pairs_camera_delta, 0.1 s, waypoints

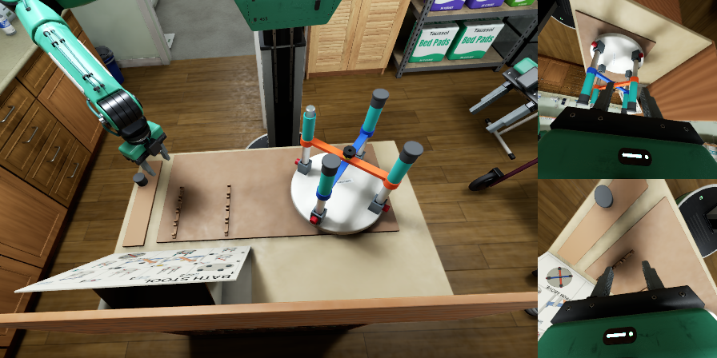R -326 -44 770, 6 54 84, 48 -75 45, 54. L 493 -140 596, -59 55 59, 21 81 -54, 50. Base. Camera 766, -5 -54 -84

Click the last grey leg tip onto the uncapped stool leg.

R: position x=-88 y=+8 z=+48 rotation rx=+0.0 ry=-0.1 rz=+0.1 | L: position x=+1 y=+1 z=+0 rotation rx=-0.2 ry=-0.6 rz=-0.2 | base forward=+0 left=+1 turn_left=+0.0
